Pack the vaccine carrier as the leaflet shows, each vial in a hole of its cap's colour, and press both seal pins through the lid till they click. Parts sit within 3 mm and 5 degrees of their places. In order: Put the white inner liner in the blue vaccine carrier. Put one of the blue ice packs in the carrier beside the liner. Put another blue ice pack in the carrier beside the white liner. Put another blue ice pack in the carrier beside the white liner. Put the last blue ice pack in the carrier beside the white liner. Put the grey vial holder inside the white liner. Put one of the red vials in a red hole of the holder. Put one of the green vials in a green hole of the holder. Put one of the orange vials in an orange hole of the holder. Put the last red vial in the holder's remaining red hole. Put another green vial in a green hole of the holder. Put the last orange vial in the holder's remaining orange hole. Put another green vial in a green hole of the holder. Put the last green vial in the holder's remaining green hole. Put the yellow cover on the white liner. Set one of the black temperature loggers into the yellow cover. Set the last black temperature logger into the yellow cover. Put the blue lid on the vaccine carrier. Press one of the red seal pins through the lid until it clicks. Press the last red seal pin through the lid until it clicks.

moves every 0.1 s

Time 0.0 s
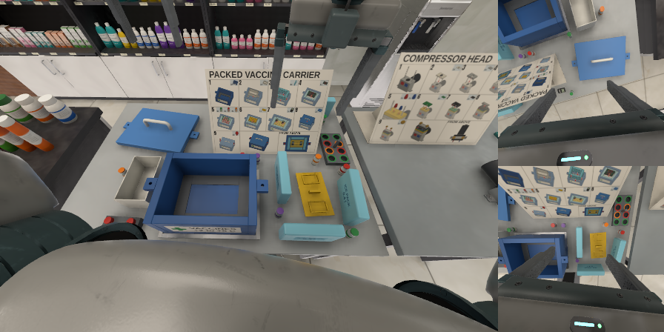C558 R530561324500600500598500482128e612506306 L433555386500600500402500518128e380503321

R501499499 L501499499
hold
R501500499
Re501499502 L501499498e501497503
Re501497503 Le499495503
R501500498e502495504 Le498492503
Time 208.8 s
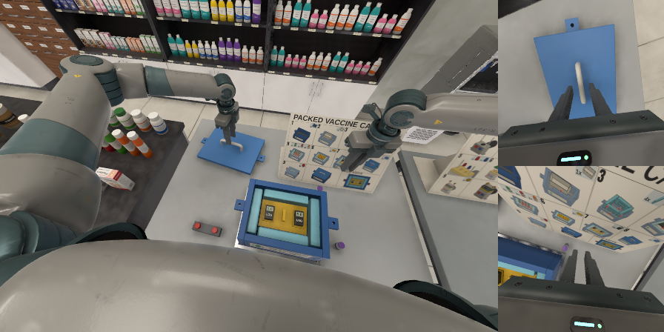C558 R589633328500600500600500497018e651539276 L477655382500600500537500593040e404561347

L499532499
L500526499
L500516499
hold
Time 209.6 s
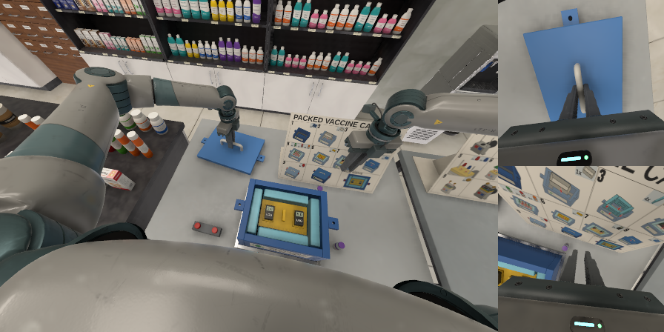C558 R589633328500600500600500497018e651539276 L477665382500600500537500593013e406567347

hold
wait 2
L499487499e501491502
L499472499
L500448500
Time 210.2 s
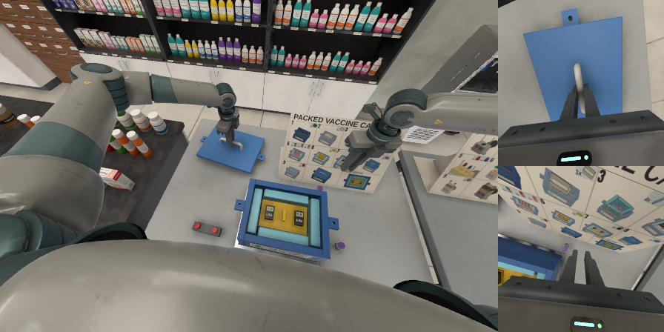C558 R589633328500600500600500497018e651538276 L477662381500600500537500593013e405565347

L500428498
L502418488e489456499
L504418474500499500500e488456497
L508430453500498500500e489462496
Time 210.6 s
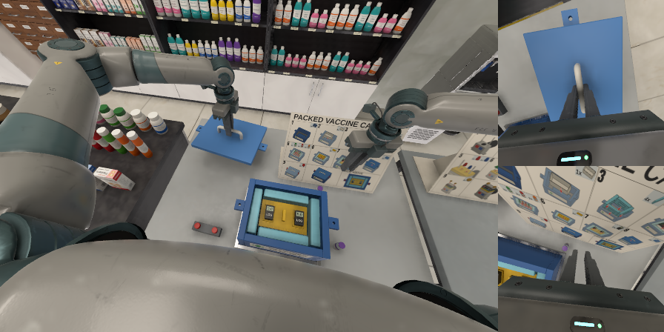C558 R589633328500600500600500497018e651539276 L478637378500600500536500593013e401552346

L513445435500497500500e491470496
L520461422500496500500e502479500
L527472417499496500500e512482504
L535480416499496500500
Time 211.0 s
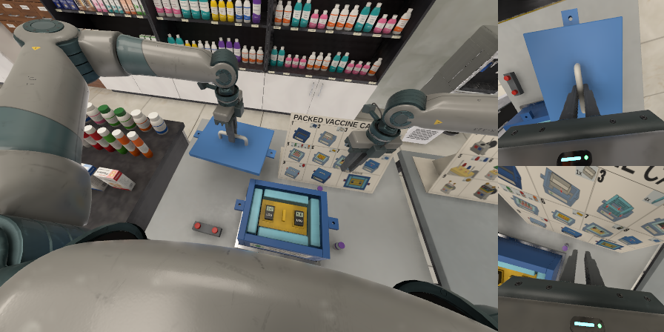C558 R589633328500600500600500497018e651538276 L485625355500600501532499595013e400544346

L542487417499496500500
L548492419499496500500
L552496421499496500500
L555498422499496500500
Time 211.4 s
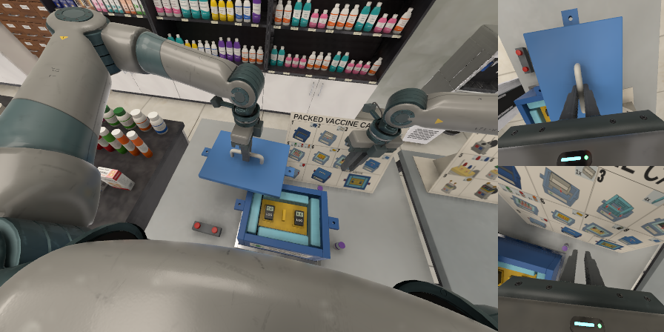C558 R589633328500600500600500497018e651538276 L499622331500600501527499596013e415541350

L556499423499496500500
L556499423499496500500e592499507
L555499423499497500500
L554499424499497499500
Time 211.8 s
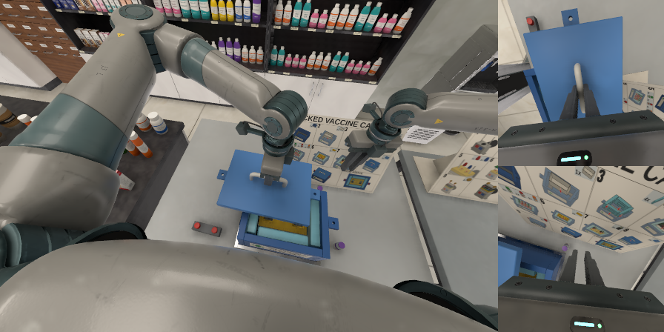C558 R589633328500600500600500497018e651538276 L514622311499600500523500597013e443541353

L550501428499497499500
L539508443
L526515461
L513515478500499500500
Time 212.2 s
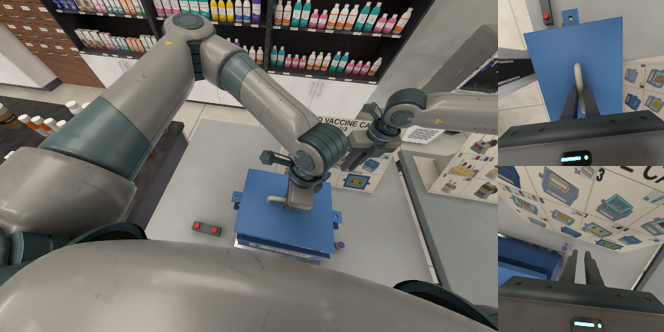C558 R588633329499600500600501497018e650538277 L528625291500600500521500598013e467543350

hold
hold
hold
hold
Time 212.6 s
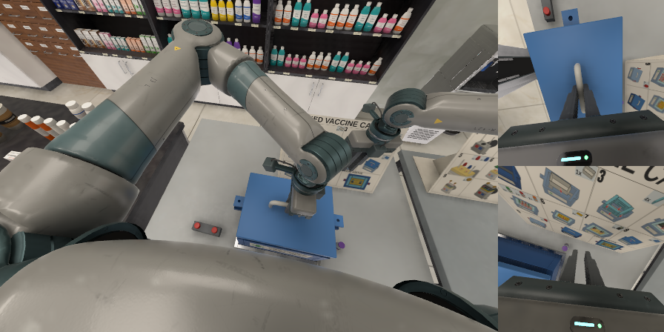C558 R589633328500600500600500497018e650538276 L529627289500600500520500598013e471545349

hold
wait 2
L498498500
hold
L498498500
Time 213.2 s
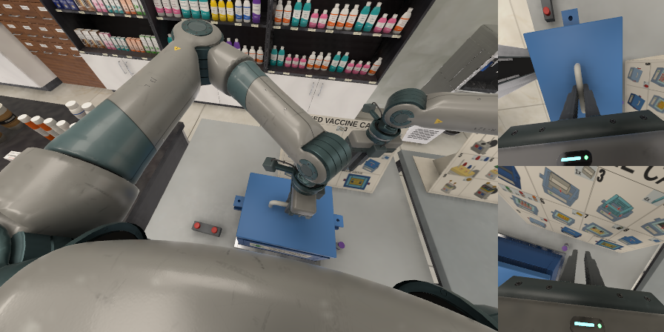C558 R589633328500600500600500497018e650538276 L529627290499600500520500598013e471545349

hold
hold
L498502499500500499500
L498506498499500498500
L498510498
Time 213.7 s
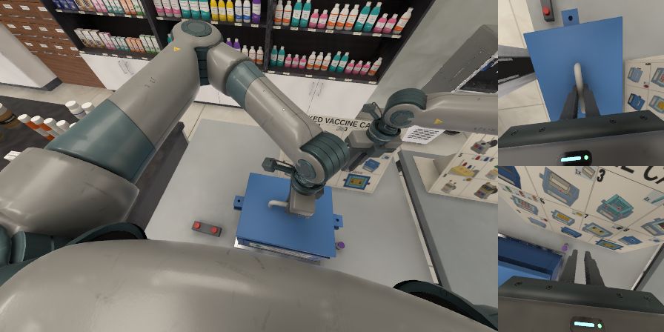C558 R589633328500600500600501497018e650538276 L529628290500600500520500598013e470546349

L498511498
L498512498
L499512499
L499508499
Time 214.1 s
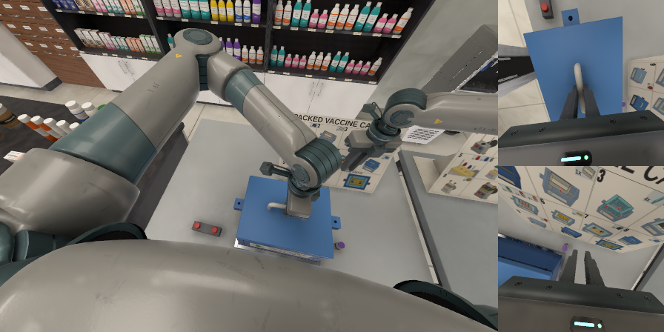C558 R589633328500600500600500497018e650538276 L529632289501600499520501598013e470550349

hold
hold
hold
L499498499500500500500
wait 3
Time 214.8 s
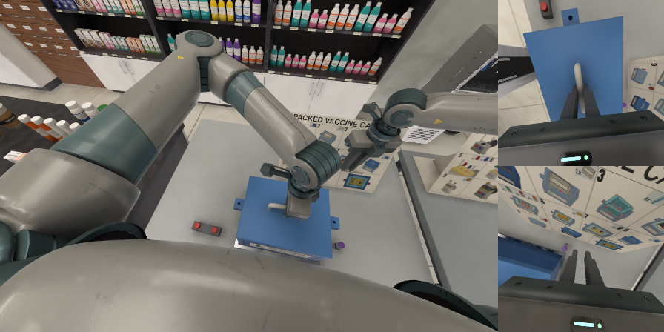C558 R589633328500600500600500497018e650538276 L529633290501600499520501598013e470550349

L499499499500500500517
hold
hold
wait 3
R499487500 L498493499
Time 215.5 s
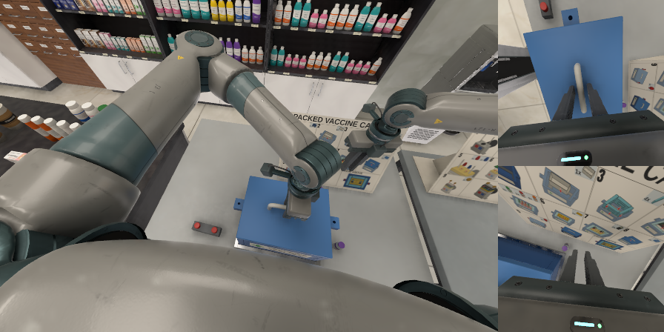C558 R589633328500600500600500497018e650538276 L529633290500600499520501598030e470550349

R499474501 L498485499
R500464502 L499473499
R499463502 L499464499
R499473501 L499464499
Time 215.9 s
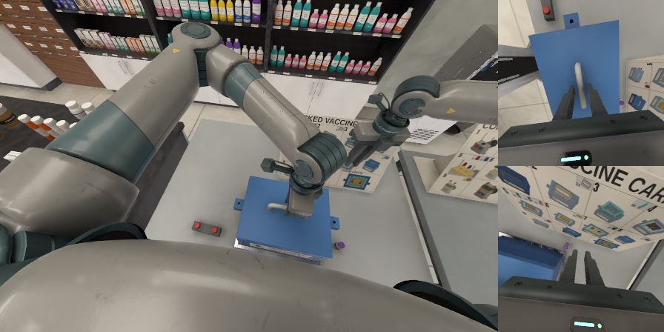C558 R589626329500600501600500497018e651535275 L529628290501600499520501598030e470545349

R499484500 L498469499
L499480499
L499489499500500499508
hold
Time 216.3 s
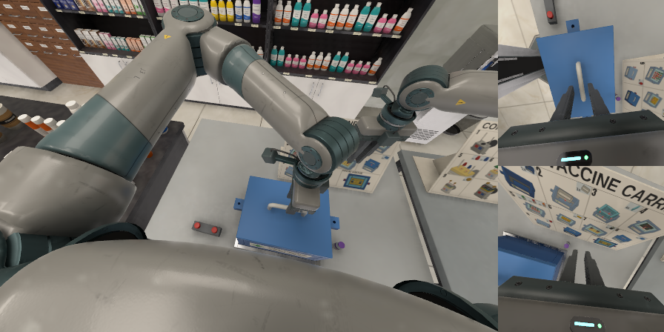C558 R589621329500600500600500497018e651533274 L529619290501600499520501598035e469540349

hold
L498498499500500500500
hold
L499499499
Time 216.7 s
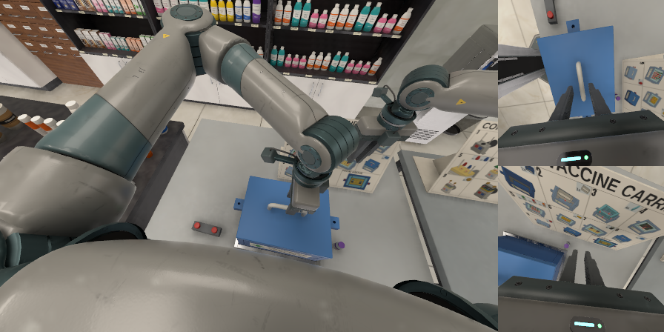C558 R589621329500600500600500497018e651533274 L529619289501600499520501598038e469540349

hold
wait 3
R497498500
hold
hold
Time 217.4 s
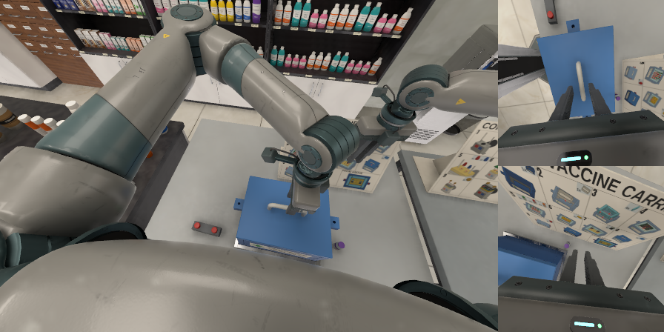C558 R589621330500600500600500497018e651533275 L529619289501600499520501598038e469540349

hold
R498499499
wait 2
B498500502
B488501512
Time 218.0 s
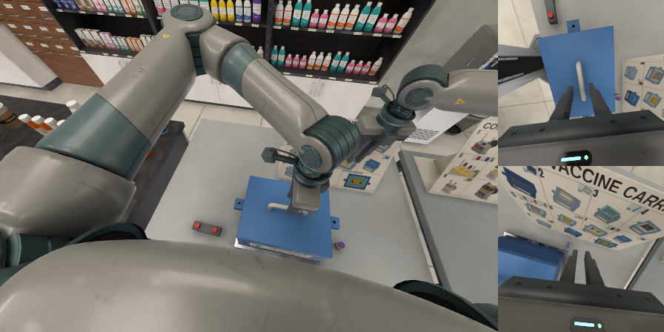C558 R588621329499600500600501497018e651533274 L529619289501600499520501598038e469540349

B472501526
B458501539
B452501546
B453501544
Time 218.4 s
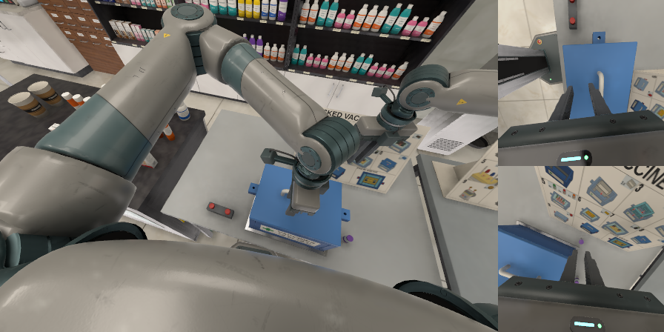C558 R588620329500600500600500497018e651533274 L528619289501600499520501598038e469539348

B462500535
B478500521
hold
hold
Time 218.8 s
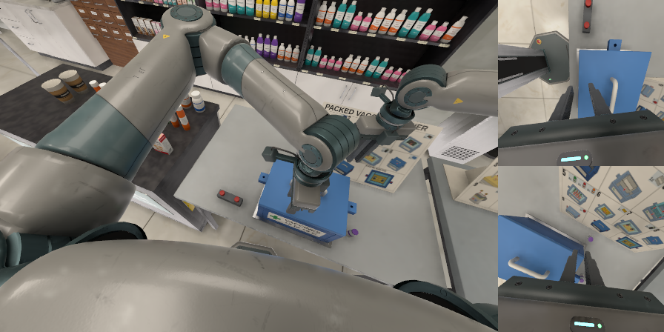C558 R589621331500600500600500497018e651533276 L529619291501600499520500598038e469540350

hold
hold
hold
hold
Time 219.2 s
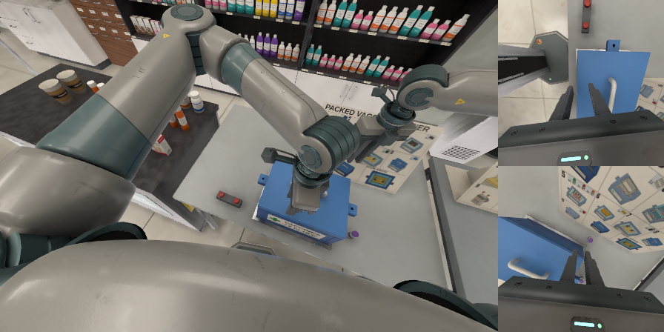C558 R588621329500600500600500497018e651533275 L529619289501600499520501598038e469540349

hold
hold
L499500501
hold
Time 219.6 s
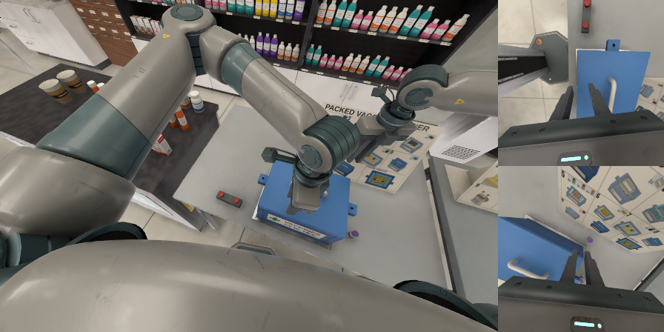C558 R588621330499600500600501497018e650533275 L529619289501600499520501598038e469540349

hold
hold
hold
hold
L489504504
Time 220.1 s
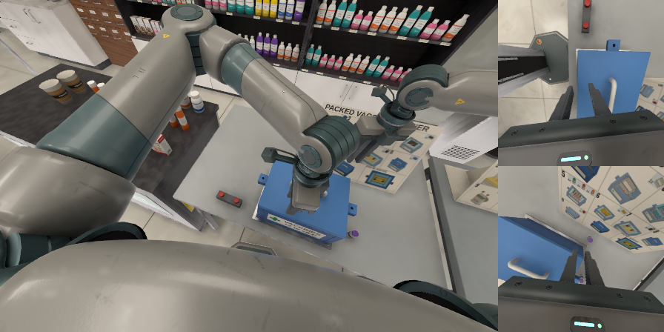C558 R588621330500600500600500497018e651533275 L529619290501600499520501598038e469540349

L476509510500501500500
L457517519500502500500
L442523526500503500500
L431528532500503500500
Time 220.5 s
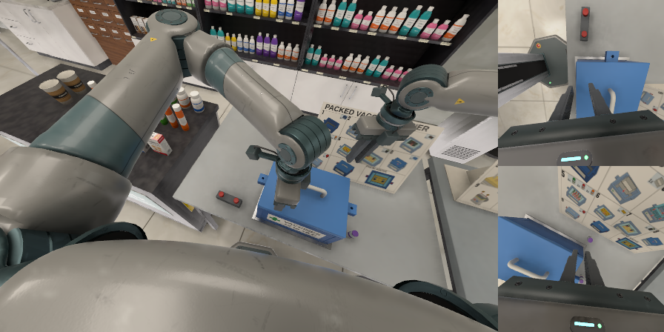C558 R588621330499600500600501497018e650533275 L519623295501600499522501598038e457543352

L425531534501503501500
L426537533501503501500
L430544530501504501500
L443556524
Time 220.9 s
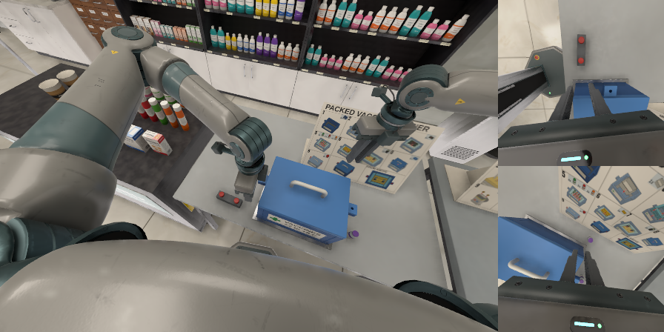C558 R588621329499600500600501497018e651533275 L497634305501600499525500597038e429551353

L456564518
L473561510
L485550505e484535492
L493532502e495519496
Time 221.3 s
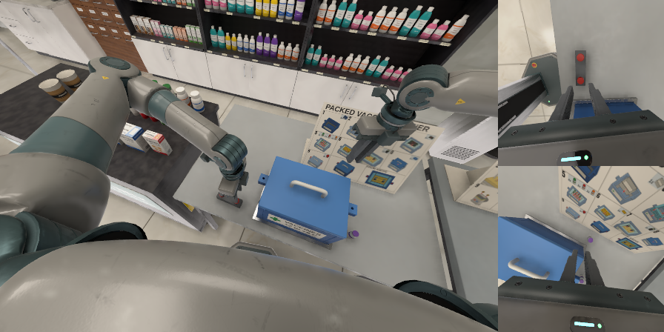C558 R589621329500600500600500497018e651533275 L487651310500600499527501596038e415564350

Le499509498
hold
hold
hold
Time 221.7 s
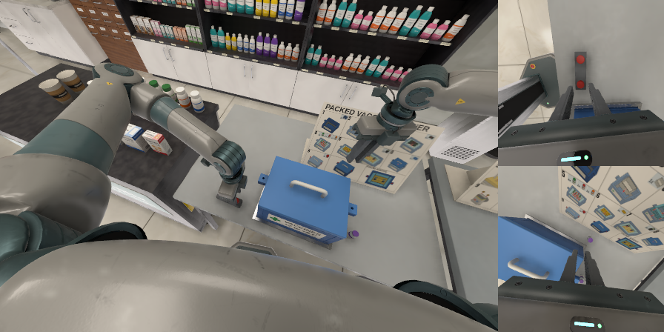C558 R589621329500600500600500497018e651533275 L486657310500600500527500596038e414566349

hold
hold
L500499499
L501499499
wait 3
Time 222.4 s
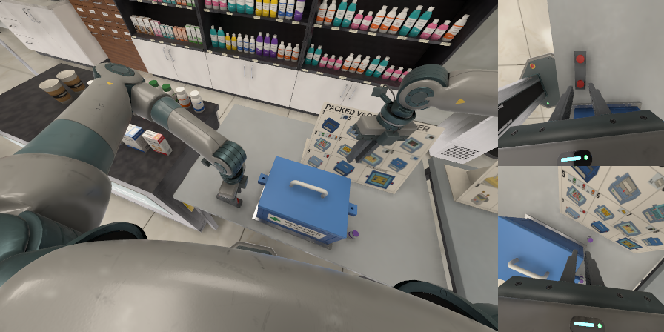C558 R589621329500600500600500497018e651533275 L486657310500600500527500596038e415566349

hold
L499504498
L498509498
L498516498
L498521498
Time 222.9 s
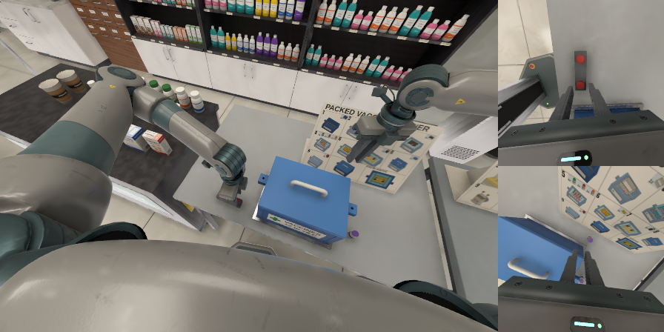C558 R589621329500600500600500497018e651533275 L486660310500600500527500596038e414568349

L498523498
L499522499
L499515499
hold
